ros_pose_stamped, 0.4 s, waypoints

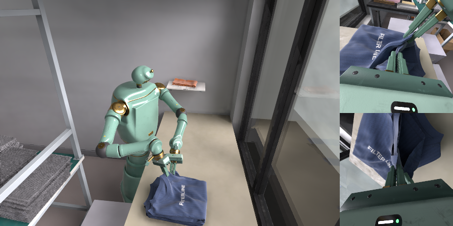R 522 -324 990, 38 3 -92, -91 15 -38, 4. L 528 -267 958, 39 -82 -41, -92 -39 -9, 6. Base. Camera 1027 -1061 1877, -48 74 -47, 84 55 1
right_pose: {position: {x: 0.5224, y: -0.3239, z: 0.9897}, orientation: {x: -0.641, y: 0.742, z: -0.117, w: 0.158}}
right_gripper: {position: 0.0042}
left_pose: {position: {x: 0.5282, y: -0.2672, z: 0.9577}, orientation: {x: 0.686, y: -0.482, z: 0.475, w: 0.267}}
left_gripper: {position: 0.0063}
base: {forward: 0.0000, left: 0.0000, turn_left: 0.000}

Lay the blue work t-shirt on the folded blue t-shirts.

right_pose: {position: {x: 0.5223, y: -0.3240, z: 0.9898}, orientation: {x: -0.641, y: 0.742, z: -0.117, w: 0.158}}
right_gripper: {position: 0.0004}
left_pose: {position: {x: 0.5021, y: -0.2387, z: 0.9430}, orientation: {x: 0.686, y: -0.482, z: 0.475, w: 0.267}}
left_gripper: {position: 0.0077}
